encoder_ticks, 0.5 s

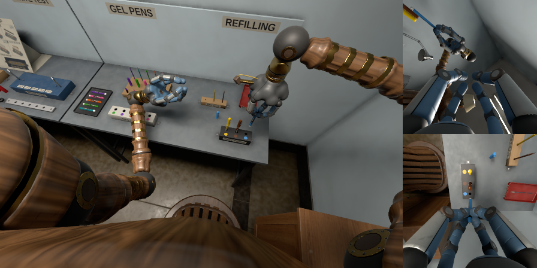R joints 44 84 -87 125 87 -96 126, 540 -121 237, 0 0 -100, 70 -71 0, 6, tips 0 -12 178, 12 0 179, 0 14 178, -13 0 179. L joints 22 9 1 96 125 -102 -154, 560 203 291, 0 -87 50, 100 0 -1, 22, tips 0 21 179, 21 0 179, 0 -21 179, -21 0 178. Torso joints 366. Camera 100 15 772, 47 10 -87, 22 -98 0
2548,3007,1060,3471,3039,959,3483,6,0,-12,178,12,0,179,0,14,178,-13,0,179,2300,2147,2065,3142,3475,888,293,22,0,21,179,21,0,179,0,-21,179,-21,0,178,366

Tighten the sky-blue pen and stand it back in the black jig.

2553,2965,987,3464,2960,994,3475,0,-1,-9,176,9,0,178,-2,9,176,-5,1,174,2300,2147,2065,3143,3475,888,293,22,0,21,179,20,-1,179,0,-21,179,-21,1,178,365
